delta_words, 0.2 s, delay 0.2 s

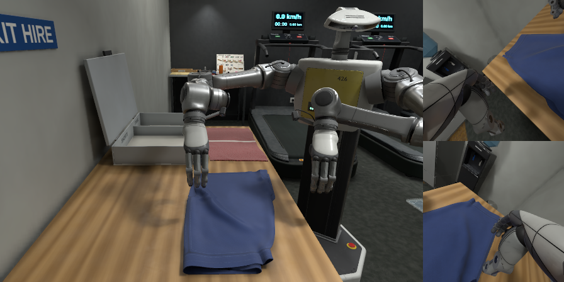R -26 360 704, -1 100 0, 6 0 -100, 70, tips 12 8 134, 25 94 136, 7 93 135, -11 94 131. L 308 377 715, 1 100 4, 22 -4 97, 69, tips 12 -8 134, 25 -94 135, 7 -94 135, -11 -94 131. Base. Camera 479, 1 34 94, 100 -2 0

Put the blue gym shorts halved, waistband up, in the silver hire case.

R right 1 down 15 near 2 tipaway 0 close 1t500501500i500499500m500500500r500499500 L left 57 down 4 near 2 tipnear 1 ccw 7 close 1t500500500i500500500m500500500r500500500 B500500500
